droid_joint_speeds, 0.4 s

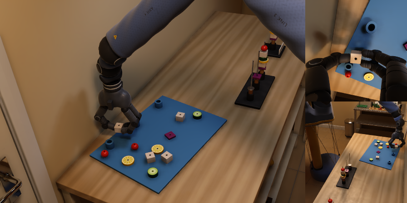R joints -38 132 -19 85 -25 36 -45, 637 -866 49, 1 0 -100, -95 32 -1, 24, tips 0 -25 158, 15 22 160, -15 21 159. Torso joints 671. Base. Camera 546 177 897, -3 -81 -58, -99 9 -8

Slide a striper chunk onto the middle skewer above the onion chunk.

[0.39, 0.00, -0.37, 0.18, -0.01, 0.01, -0.09, 0.94, 0.000, 0.000, 0.000, 0.000, 0.000, 0.000, 0.000, 0.000, 0.000, 0.000, 0.000, 0.000, 0.000]
